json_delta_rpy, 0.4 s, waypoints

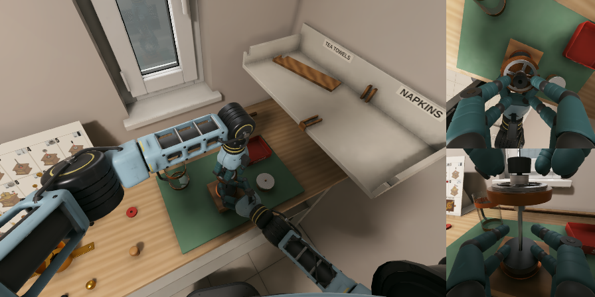R 451 -82 99, 84 50 -20, 51 -86 0, 31, tips 19 -24 131, 19 23 131, -19 24 131, -19 -24 131. L 443 -91 199, 1 1 -100, 63 -78 0, 28, tips 19 22 131, 19 -22 131, -19 -21 131, -19 21 131. Base. Camera 121 -13 761, 59 -9 -80, -16 -99 0

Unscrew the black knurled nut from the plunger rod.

{"right": {"position": {"x": -0.5, "y": -0.4, "z": -9.2}, "rotation": {"roll": -0.7, "pitch": 1.7, "yaw": -0.3}, "thumb": {"thumb_x": 0.0, "thumb_y": -0.2, "thumb_z": 0.0}, "index": {"index_x": 0.0, "index_y": 0.3, "index_z": 0.1}, "middle": {"middle_x": 0.0, "middle_y": 6.1, "middle_z": 1.3}, "ring": {"ring_x": 0.0, "ring_y": -9.0, "ring_z": 2.0}}, "left": {"position": {"x": -1.5, "y": 19.9, "z": -1.0}, "rotation": {"roll": -0.3, "pitch": 0.7, "yaw": -64.3}, "thumb": {"thumb_x": 0.0, "thumb_y": 0.6, "thumb_z": 0.0}, "index": {"index_x": 0.0, "index_y": -0.1, "index_z": -0.1}, "middle": {"middle_x": 0.0, "middle_y": 0.0, "middle_z": -0.1}, "ring": {"ring_x": 0.0, "ring_y": 0.1, "ring_z": -0.1}}, "base": {"forward": -0.1, "left": -0.4, "turn_left": 0.0}}
